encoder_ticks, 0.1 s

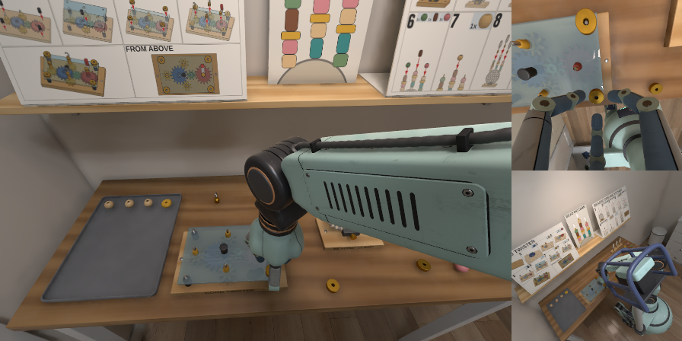R joints -32 -11 121 -9 59 163, 306 161 82, 0 0 -100, -59 -80 0, 39, tips 0 -28 147, 24 13 146, -23 14 146. Torso joints 28. Base. Head -3 42. Camera 105 206 518, 74 -4 -67, -5 -100 0
1681,1919,3422,1947,2717,3898,39,0,-28,147,24,13,146,-23,14,146,28,0,0,2048,2015,2526

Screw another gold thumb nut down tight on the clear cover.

1689,1901,3412,1952,2743,3725,39,0,-28,147,24,14,146,-24,14,146,28,0,0,2048,2015,2526
